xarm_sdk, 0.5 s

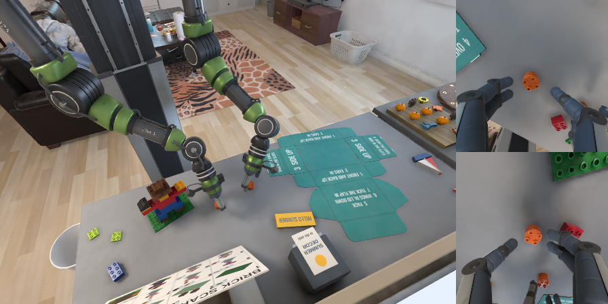R 395 57 44, 1 10 -99, -100 10 0, 46, tips 0 -32 146, 12 31 147, -12 31 147. L 395 205 49, -10 -5 -99, 46 -89 0, 60, tips 0 39 146, 12 -38 147, -12 -38 147. Base. Camera 783 -97 735, -60 33 -73, 54 84 -6
right.set_servo_cartesian([394.6, 57.5, 43.5, -180.0, 5.8, -95.7])
right.set_gripper_position(309)
right.move_thumb(0.0, -32.1, 145.7)
right.move_index(11.5, 30.8, 147.1)
right.move_middle(-11.5, 30.7, 146.9)
left.set_servo_cartesian([395.2, 205.2, 48.7, 179.9, 6.3, 27.5])
left.set_gripper_position(406)
left.move_thumb(0.0, 39.4, 145.7)
left.move_index(11.5, -38.2, 146.7)
left.move_middle(-11.5, -37.8, 146.9)
base.move(0.0, 0.0, 0.0)

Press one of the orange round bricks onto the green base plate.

right.set_servo_cartesian([394.9, 58.5, 21.0, -180.0, 5.7, -95.7])
right.set_gripper_position(160)
right.move_thumb(0.0, -21.2, 145.6)
right.move_index(11.5, 19.7, 146.8)
right.move_middle(-11.5, 20.2, 146.8)
left.set_servo_cartesian([395.3, 205.4, 48.6, 179.9, 6.3, 27.5])
left.set_gripper_position(407)
left.move_thumb(0.0, 39.6, 145.7)
left.move_index(11.5, -38.1, 146.7)
left.move_middle(-11.5, -38.2, 147.0)
base.move(0.1, 0.0, 0.0)
